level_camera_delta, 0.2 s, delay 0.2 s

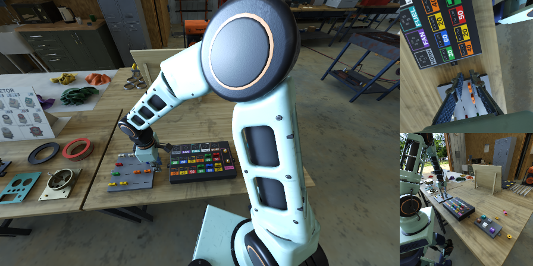R -190 564 275, 1 100 0, 10 0 -100, 22. Base. Camera 657, 0 77 64, 100 0 0

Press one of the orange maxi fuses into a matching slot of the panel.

R402517495500501501500
